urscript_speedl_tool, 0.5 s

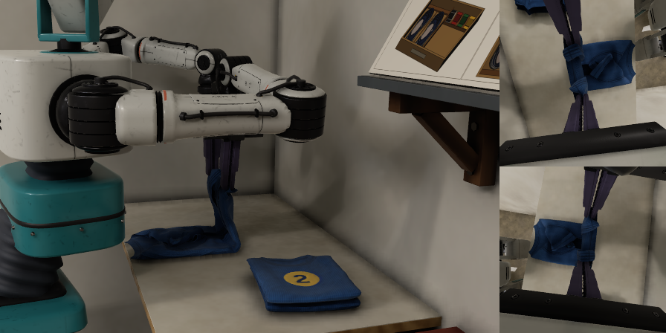R -45 327 1334, -7 97 25, 95 -1 31, 3. L -86 327 1461, 1 100 0, -95 0 -31, 4. Base. Camera 489, 0 21 98, 100 -2 0

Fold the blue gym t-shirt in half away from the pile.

speedl(in_tool([-0.005, -0.064, 0.016, 0.00, 0.00, 0.00]), a=5) # right
rq_move(252) # right
speedl(in_tool([-0.001, 0.064, 0.016, 0.00, 0.00, 0.00]), a=5) # left
rq_move(252) # left
set_base([0.000, 0.000, 0.000])
